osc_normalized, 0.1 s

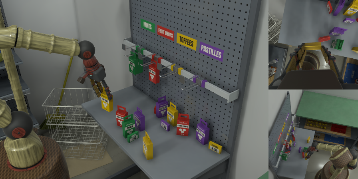R 395 210 193, 19 24 -95, 76 -65 -1, 57. Base. Camera 604 -994 924, -4 86 -51, 100 3 -4

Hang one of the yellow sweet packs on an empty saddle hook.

[0.101, -0.059, 0.084, -0.007, 0.013, -0.033, 0.17, 0.000, 0.000, 0.000]
